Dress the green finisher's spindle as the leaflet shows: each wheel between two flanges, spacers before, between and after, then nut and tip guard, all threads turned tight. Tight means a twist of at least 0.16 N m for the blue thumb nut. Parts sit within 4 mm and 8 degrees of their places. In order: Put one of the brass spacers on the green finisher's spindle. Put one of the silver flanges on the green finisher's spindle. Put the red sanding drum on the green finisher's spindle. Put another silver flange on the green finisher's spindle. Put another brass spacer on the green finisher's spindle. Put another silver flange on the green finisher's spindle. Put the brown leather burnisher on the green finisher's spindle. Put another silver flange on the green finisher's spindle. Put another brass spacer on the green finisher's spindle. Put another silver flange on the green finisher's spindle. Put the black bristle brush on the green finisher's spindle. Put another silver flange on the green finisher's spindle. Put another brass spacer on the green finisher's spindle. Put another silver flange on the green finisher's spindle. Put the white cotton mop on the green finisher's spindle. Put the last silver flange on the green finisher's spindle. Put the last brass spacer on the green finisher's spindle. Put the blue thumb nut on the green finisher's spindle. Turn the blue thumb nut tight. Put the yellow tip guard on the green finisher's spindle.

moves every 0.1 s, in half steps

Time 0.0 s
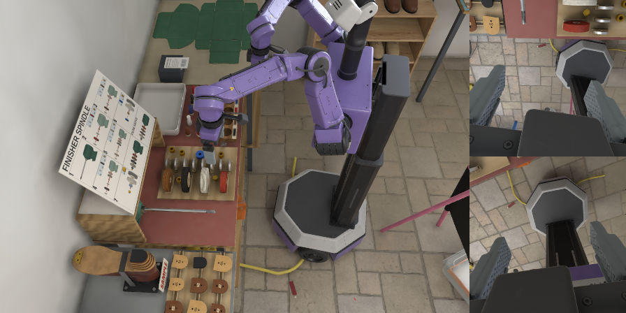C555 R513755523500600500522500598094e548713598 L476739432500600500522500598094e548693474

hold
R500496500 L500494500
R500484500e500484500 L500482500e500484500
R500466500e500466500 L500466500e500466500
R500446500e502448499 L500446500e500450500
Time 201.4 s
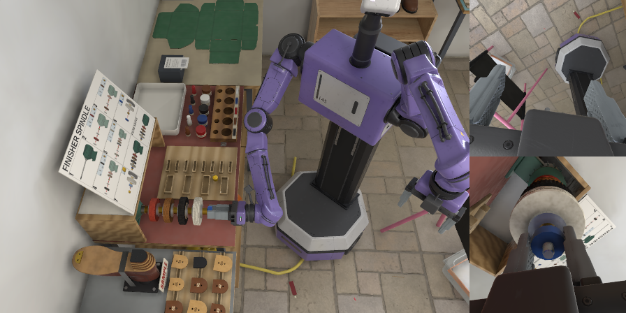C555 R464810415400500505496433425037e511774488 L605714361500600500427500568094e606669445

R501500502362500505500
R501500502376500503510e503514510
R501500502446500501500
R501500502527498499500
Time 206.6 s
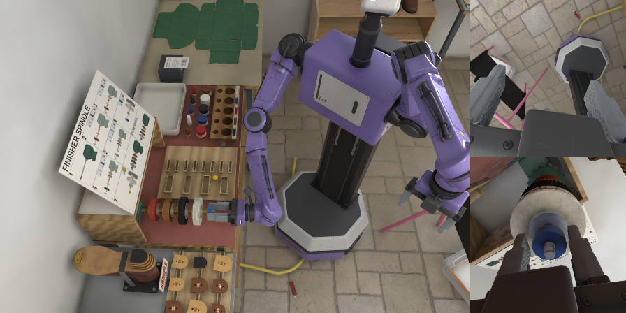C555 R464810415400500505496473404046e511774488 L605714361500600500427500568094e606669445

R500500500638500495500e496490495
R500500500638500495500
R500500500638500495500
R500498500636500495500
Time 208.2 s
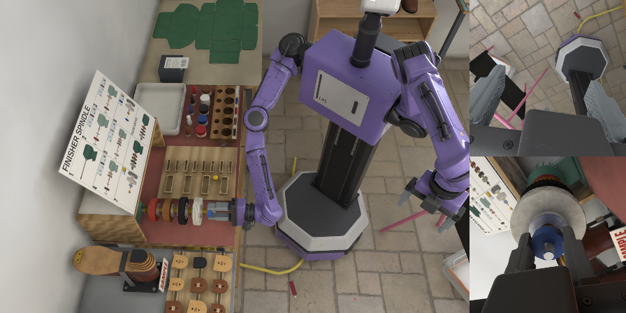C555 R464810415400500504498594466035e509769485 L605714361501600500427500568094e606668445

R500500500364500505504
R500500500364500503500
R501500502364500503500
R501500502362500503500
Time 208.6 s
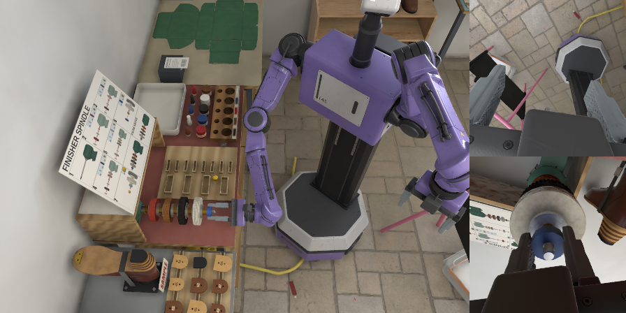C555 R464811415400499505496538408035e510771486 L605715361501600500427500568094e606668445

R501500502362500503500e501518512
R501500502362500503500
R501500502364500503500
R499500502364500503500
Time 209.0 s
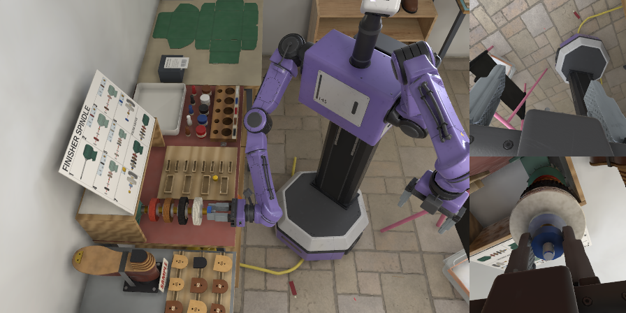C555 R464811415400500505495474404035e511774488 L605715361501600500427500568094e606669445

R499500502364500505500
R499500504362500505500
R499500504362500505500
R499500504368500504500
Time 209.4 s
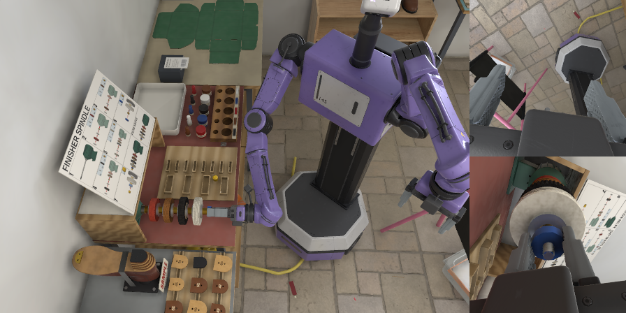C555 R464810415400500505498411455035e511775488 L605715361500600500427500568094e606669445

R499500504405500504500
R499500504444500501500
hold
hold
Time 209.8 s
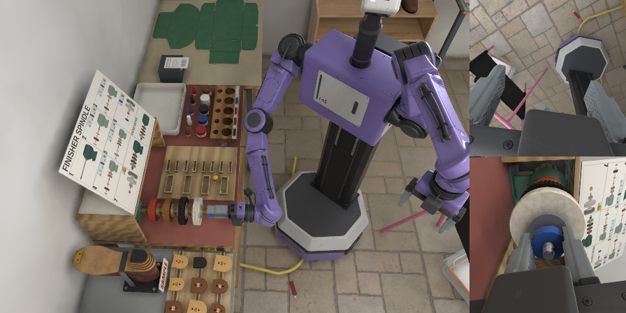C555 R464810415400500505499401486034e511776489 L605715361500600500427500568094e606669445

hold
hold
R501498502500500500500
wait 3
R499500504543500498511
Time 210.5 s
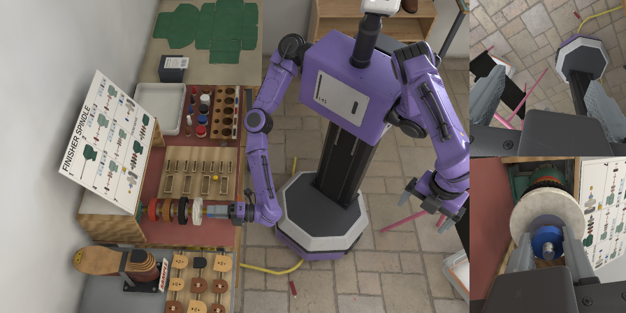C555 R464810415400500504499401487034e511776489 L605715361501600500427500568094e606669445

R499500504584500497500
R499500504619500496500
R501500502632500496500
R500500500636500495500
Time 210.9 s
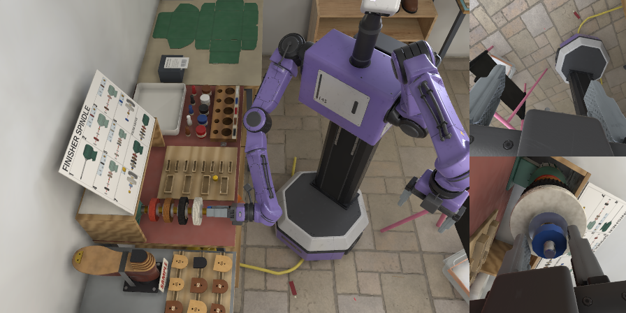C555 R464810415400500505497420440045e510774488 L605714362500600500427500568094e606669445

R500500500638500495500e496490495
R500500500638500495500
R501500502638500495500
R500498500636500495500
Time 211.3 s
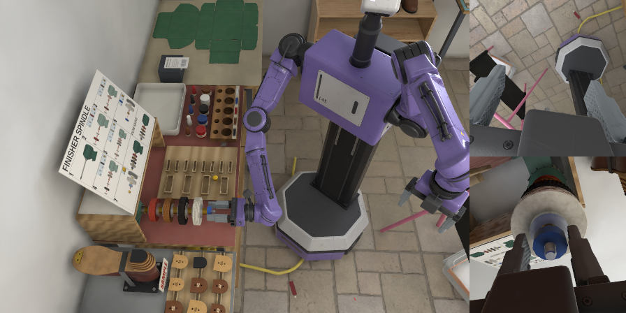C555 R464810415400500505495492400045e510773487 L605714361500600500427500568094e606669445

R500498500636500495500
R500500500636500495500
R500500500638500495500e496488495
R500500500638500495500
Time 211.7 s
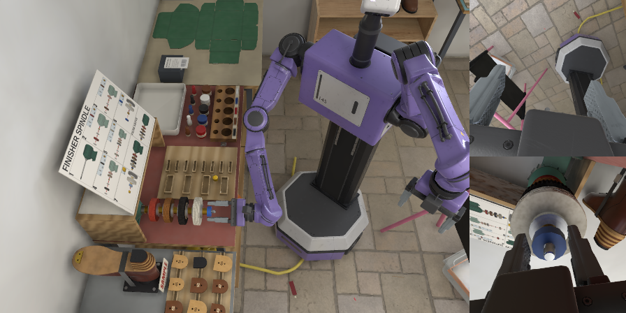C555 R464811415400500505496561421045e509770486 L605714361500600500427500568094e606669445

R500500500638500495500
R500498500636500495500
R500500500636500495500
R500500500636500495500
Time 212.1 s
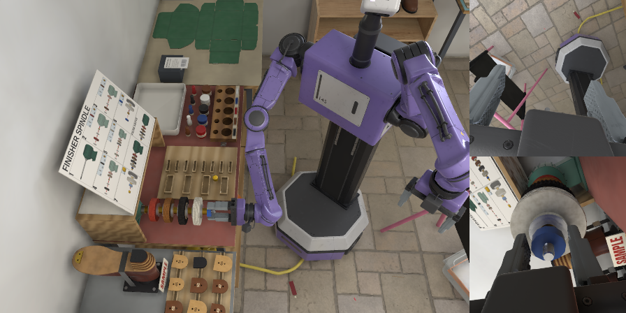C555 R464810415400500504499599484045e509768484 L605714361500600500427500568094e606669445

R500500500623500495483
R500500500553500498500
R500498500473500499500e498506507
R501502502407500503500
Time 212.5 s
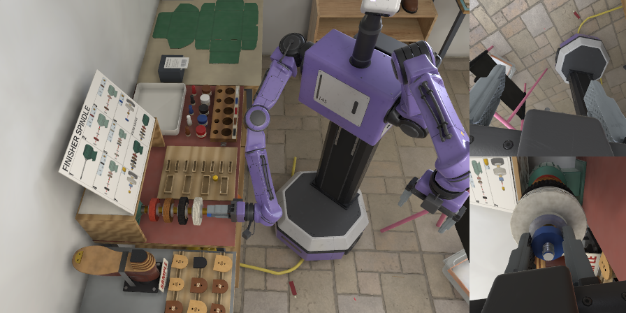C555 R464810415400500504500600509034e509766483 L605714361500600500427500568094e606669445

R501500502376500503500
R501500502366500504493
R501500502364500503504
R501500502364500503500
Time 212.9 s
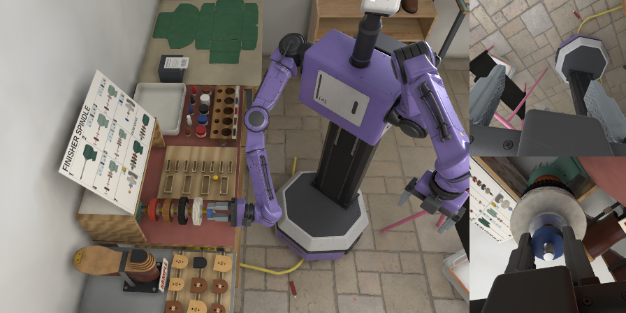C555 R464810415400499505497581442034e510769485 L605715361501600500427500568094e606669445

R501500502362500503500
R501500502362500503500
R501500502362498503500e497520513
R501500502362498503500
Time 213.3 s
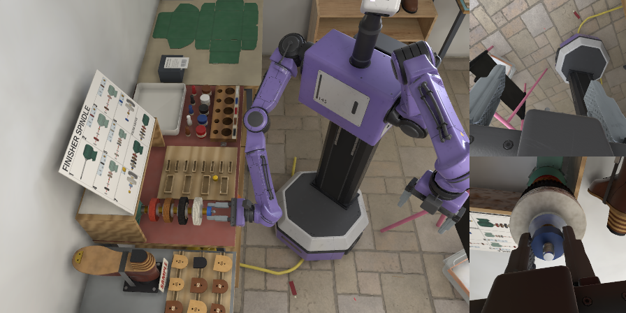C555 R464811415400500505495522403036e510771486 L605715361501600500427500568094e606669445

R501498502529500500500
R501498502568502500490
R501496502
hold
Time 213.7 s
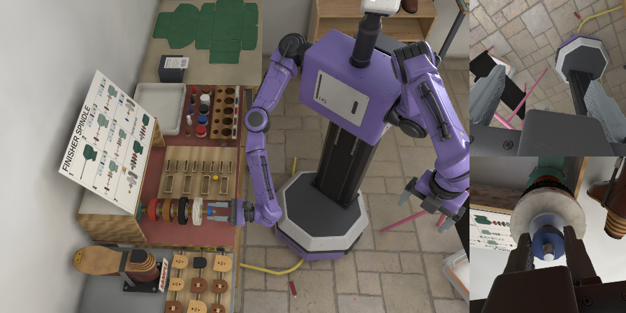C555 R464811415400500505495538408036e510771486 L605714361500600500427500568094e606669445

R501496502516500500500
R501496502500500500500
R501496502482500501500
R501496502465500501500
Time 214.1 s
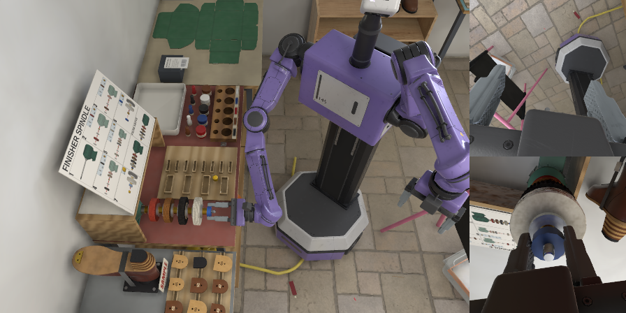C555 R464811415400500505496540408036e510771486 L605715361501600500427500568094e606669445

R501496502453500503500
R501496502447500502500
R501496502447500502500
R501496502451500503500
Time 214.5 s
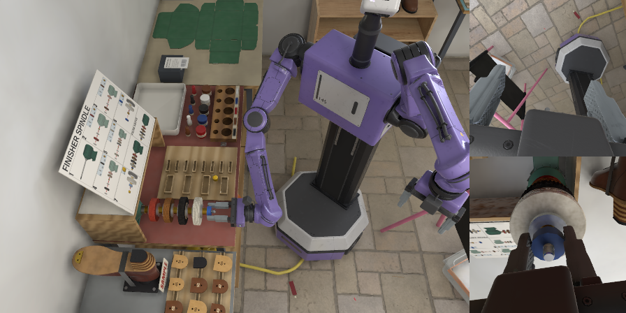C555 R464811415400500505495512401036e510771486 L605715361501600500427500568094e606669445

R501496502465500501500
hold
hold
hold
hold
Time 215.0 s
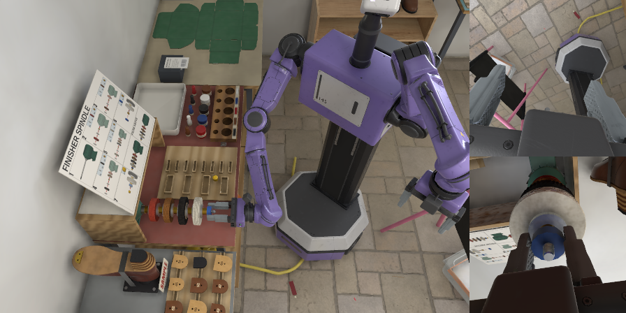C555 R464811415400500505495502400037e510772486 L605715361500600500427500568094e606669445

R501498502496500501510
hold
hold
R521500500
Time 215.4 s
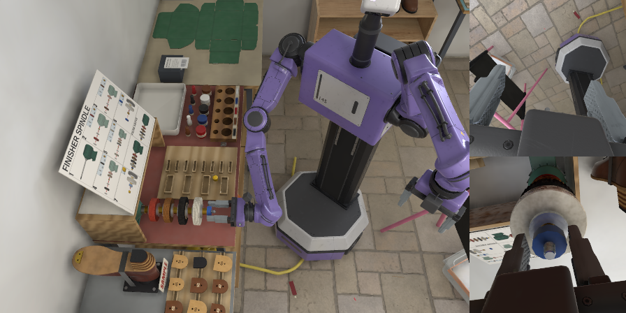C555 R464810415400499505495501400047e510772487 L605714362500600500427500568094e606669445

R545500498
R558498500501500489500
R555496505502498477500
R536490517504496463500
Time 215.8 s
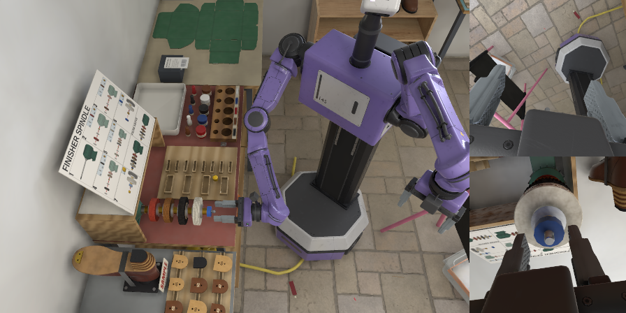C555 R471810415400504504496501400047e510771486 L605715361500600500427500568094e606669445

R518484528504494455481
R502478537506494453500
R495478543505494451500
R490482546507494450500
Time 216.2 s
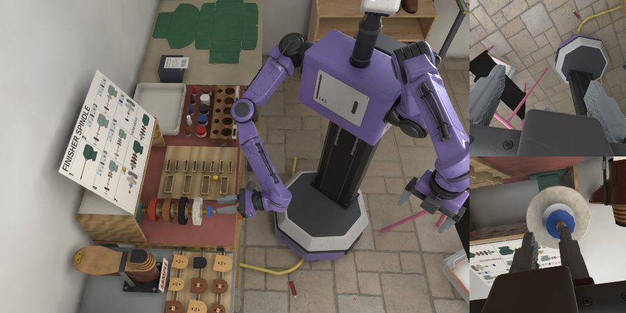C555 R473808420404528501500504400028e497766493 L605714361500600500427500568094e606669445

R489492551507492450500
R488500553507492450500
R488508555505492451500
R489514557505494451500e465518582
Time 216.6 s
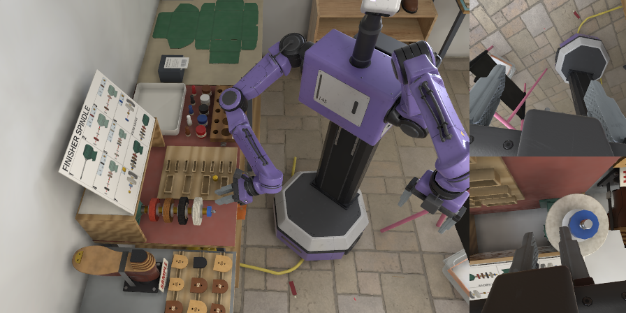C555 R472807428415553498506506400028e488765506 L605714361500600500427500568094e606669445

R489516557505494451500e472522585
R489520559505494451500
R489522559505492451500
R490524561507492452500
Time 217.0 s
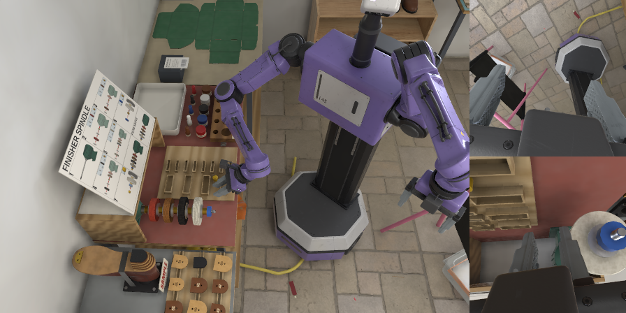C555 R470810437432573497511507401028e484769519 L605714361500600500427500568094e606669445

R492524560507492452500
R492524560507494450500
R492524562505494451500
R494522562505494451500
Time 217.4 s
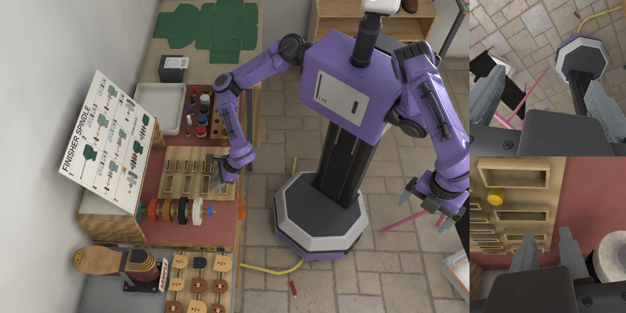C555 R469814446454589497517506402028e482770531 L605714361500600500427500568094e606669445

R494522562505492451500
R494522560505492451500
R492520560505492451500e495488555
R493518558506494453500e491480550
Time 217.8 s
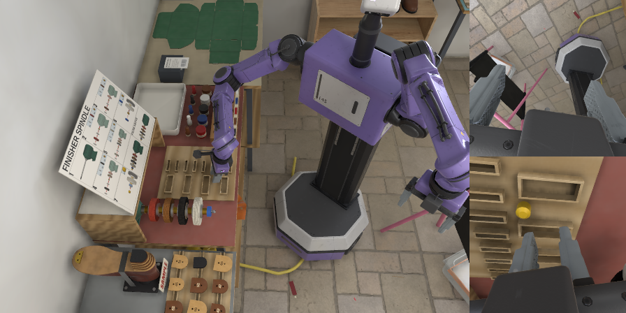C555 R468818456479598498523503403028e482771541 L605714362500600500427500568094e606669445

R494516554505494457500e489474543
R497510540503496468500e490478530
hold
hold
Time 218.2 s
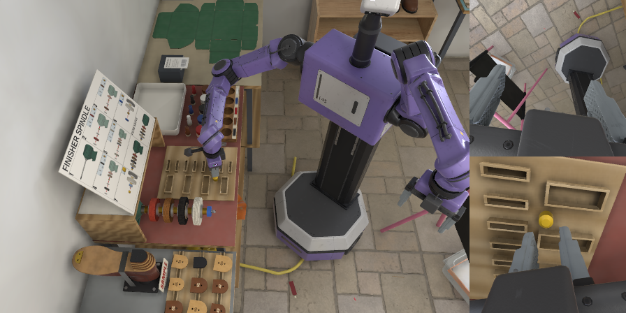C555 R468820463499600500526500403028e480767546 L605714362501600500427500568094e606669445

hold
hold
hold
R501518502
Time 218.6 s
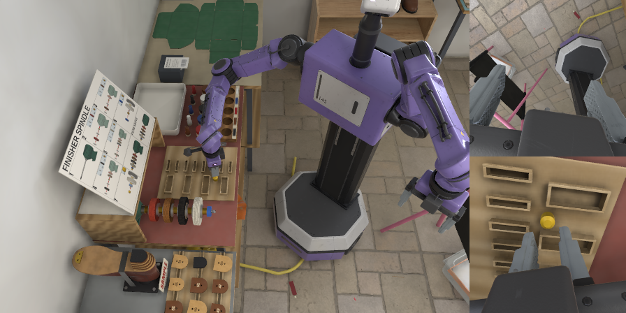C555 R468820464500600500526500403028e480767546 L605714361500600500427500568094e606669445

R501536502
R501554502500502500500
R500562500500504500500e508512498
R500564500e507512496
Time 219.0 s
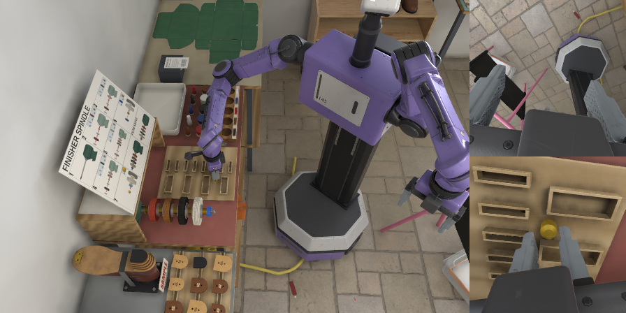C555 R468828464500600500524500403028e481769546 L605714361500600500427500568094e606669445

R500558500
R500540500
hold
hold
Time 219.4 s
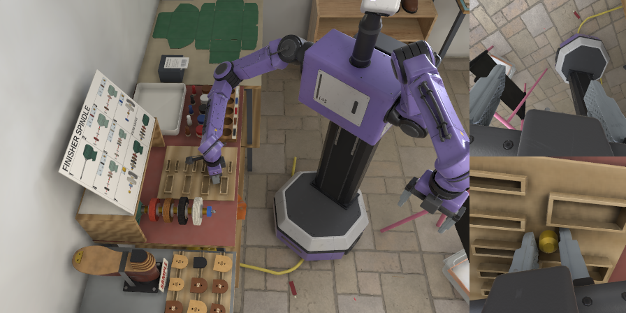C555 R468834464500600500524500403028e482771546 L605714361501600500427500568094e606668445

R502502499500502500481
hold
R500500500
hold
hold
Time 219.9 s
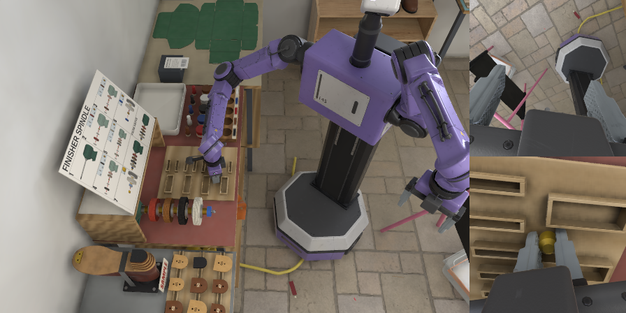C555 R468834464500600500523500403020e482771546 L605714361500600500427500568094e606668445

hold
R500478500
R499456498500500506500
R501444489501500518500
R503448481501500533500
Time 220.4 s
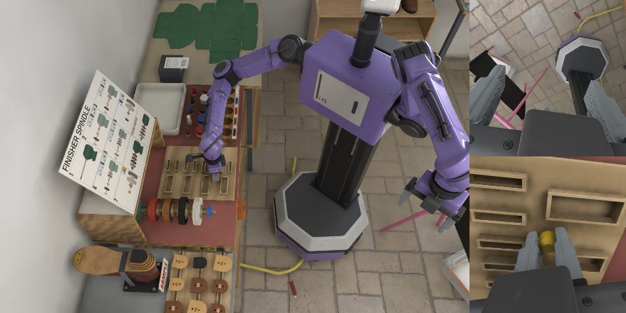C555 R467831464499600500523501403020e481769546 L605714361501600500427500568094e606668445

R507460467502500545500
R511468457502500551500
R513474451502500553500
R517476448502500553500
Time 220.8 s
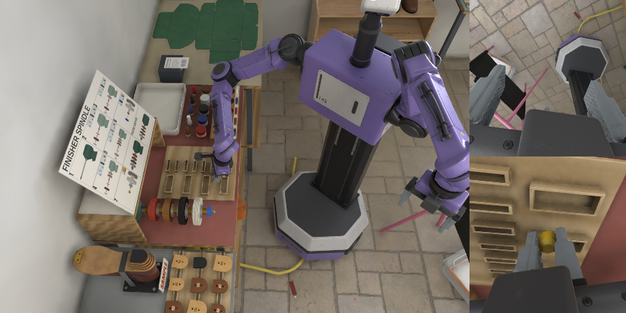C555 R469824458472596502522508403020e480767540 L605714362501600500427500568094e606668445

R517478443502500553500
R519480443500500552500
R521480440500500552500
R521480440501500554500e516492408
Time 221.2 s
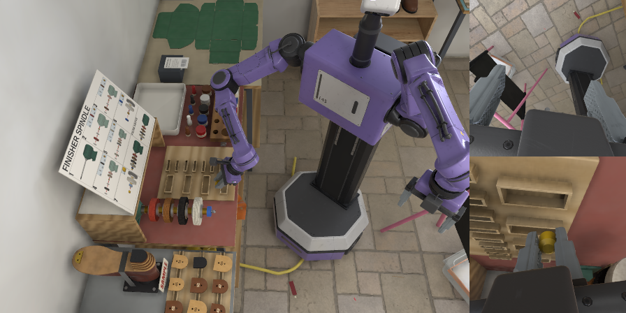C555 R471821449446584503518515403020e480766528 L605714361501600500427501568094e606668445

R521480440502500553500
R523480440502500553500
R520478438502500553500
R520478438502500553500
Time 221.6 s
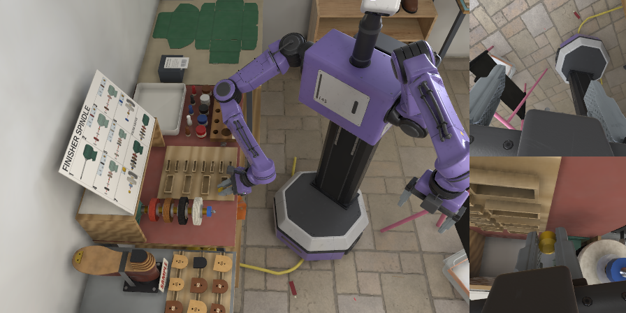C555 R475818439424565504513522403020e484763512 L605714361501600500427501568094e606668445

R518478437502500551500
R516480437500498552500
R514480438500498552500
R511480437501498554500
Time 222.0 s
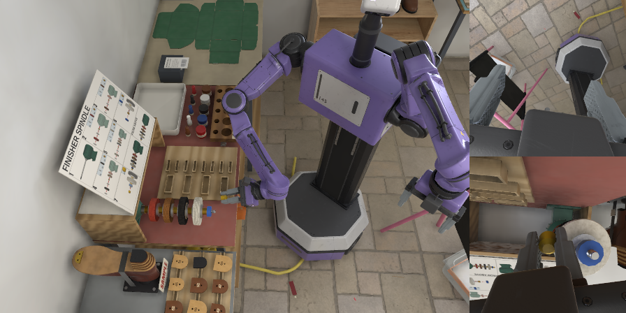C555 R477815431411544505507525403020e492760496 L605714361501600500427501568094e606668445

R509480435502500553500
R505480434502500551500
R501482437501500548500
R501484444502498543500
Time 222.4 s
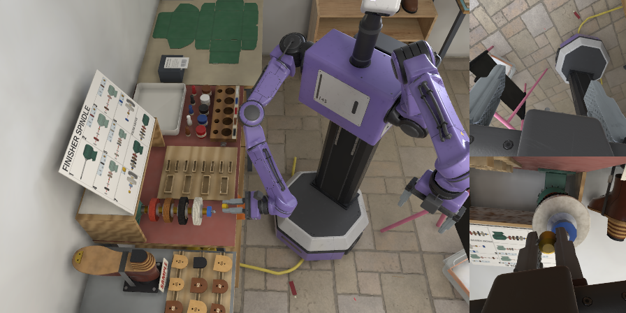C555 R478812419401514506498527404020e506762483 L605714361501600500427500568094e606668445

R500490463500498531500
hold
hold
hold
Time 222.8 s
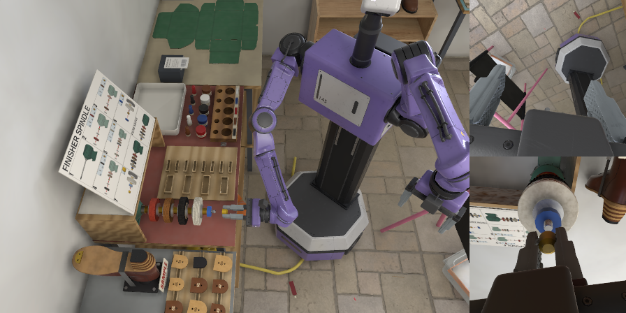C555 R478810414400500505495527404020e514765480 L605714361500600500427500568094e606668445

R500502500
hold
hold
hold
R486500502
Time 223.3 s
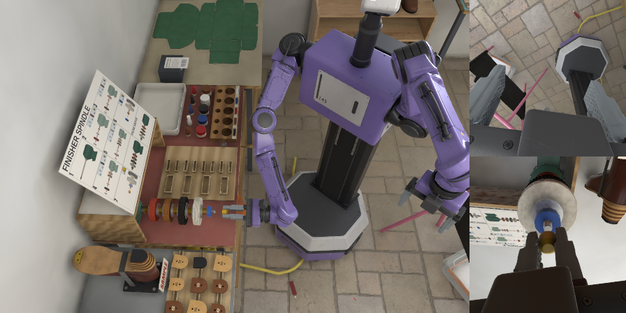C555 R478810414400500505495527404020e515765480 L605714361500600500427500568094e606668445

R471500502
R463500502
R463500502
R469500502
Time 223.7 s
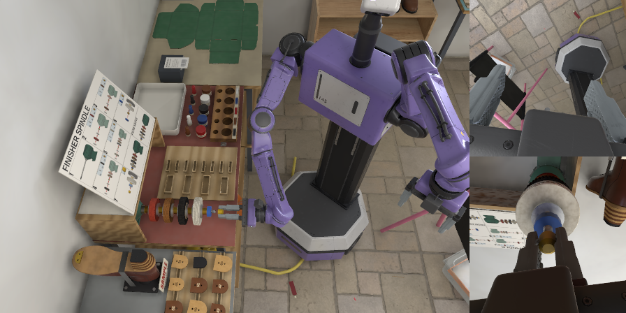C555 R473810415400500505495527404020e513766481 L605714361500600500427500568094e606668445

R475500501
hold
R490500501
hold
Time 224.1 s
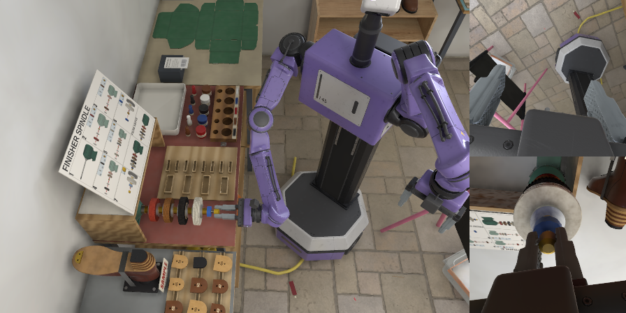C555 R470810415400500505495527404020e512766482 L605714362500600500427500568094e606668445

hold
hold
hold
R492500500
R484500502
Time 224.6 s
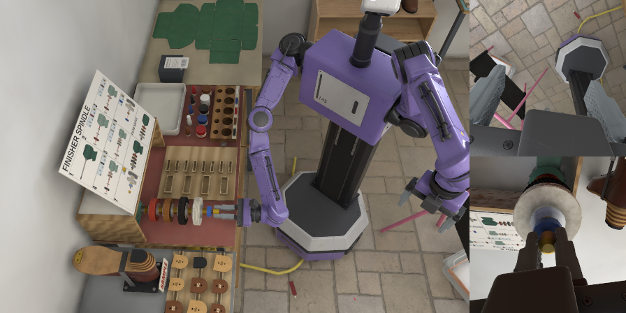C555 R469810415400500505495527404020e512766482 L605714361500600500427500568094e606668445

R478500502
R476500503
R473500501
hold
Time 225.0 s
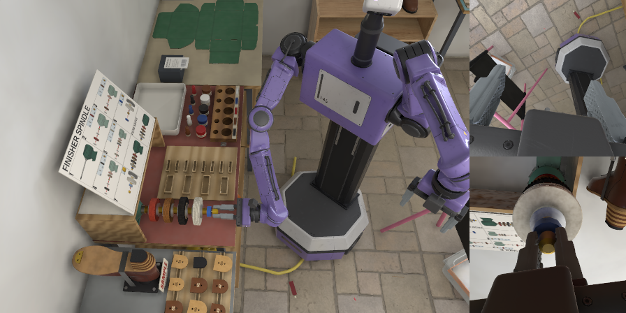C555 R469810415400500505495527404020e511766482 L607714362500600500427500568094e606668445

hold
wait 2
R484502500
R492502500
R500502500
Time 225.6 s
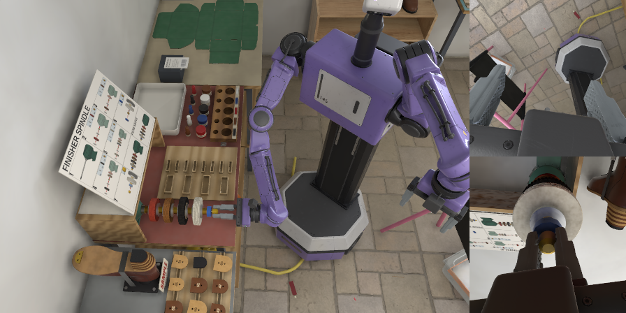C555 R469810415400500505495527404020e512766482 L606714362500600500427500568094e606668445

R506502500
hold
hold
hold
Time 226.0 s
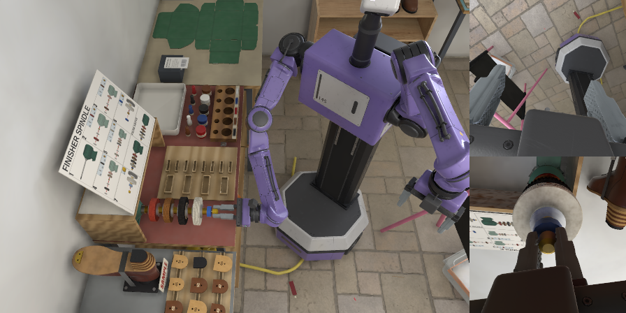C555 R469810415400500505495527404020e511766482 L605714361501600500427500568094e606668445

R506502500
L502500501
hold
R500500500500500500500
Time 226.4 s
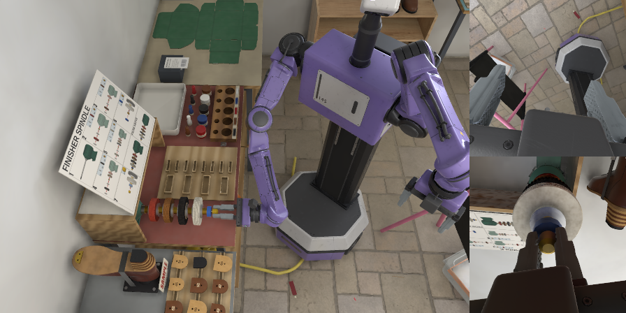C555 R469810415400500505495527404020e512766482 L605714362501600500427500568094e606668445

L502500499
hold
hold
R500500500
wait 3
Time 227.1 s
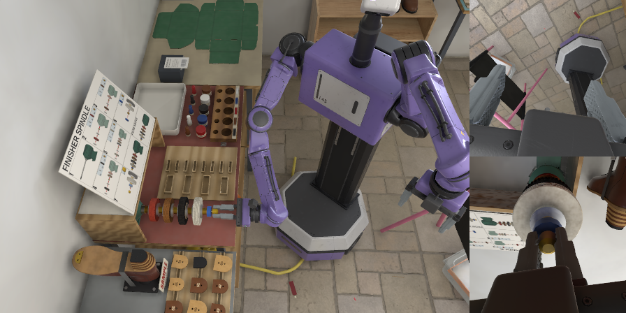C555 R469810415400500505495527404020e512766482 L605714362500600500427500568094e606668445

R500500500500500500520
hold
hold
hold
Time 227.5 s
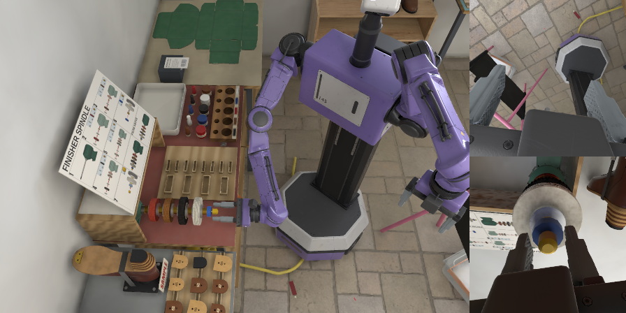C555 R469810415400500505495527404040e512766482 L605715361500600500427500568094e606668445

R506500500500500500520
R533500499
R564496499498500499500
R590484496
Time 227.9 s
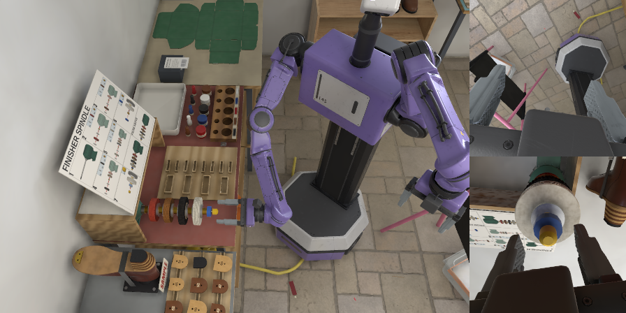C555 R473810415400500505495527404060e513765481 L605714362501600500427500568094e606668445

R600470495
R595460496
R581458498
R554468499
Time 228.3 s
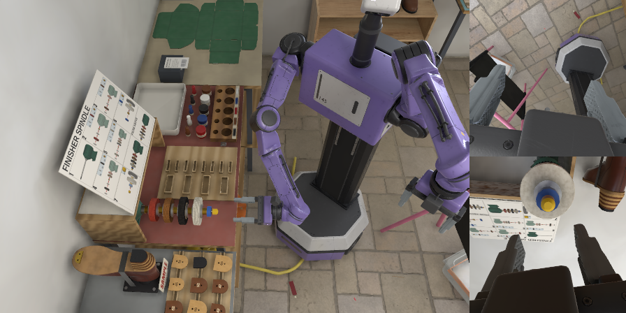C555 R489804414400500504496526404060e516759476 L606715361500600500427500568094e606668445

hold
hold
hold
hold
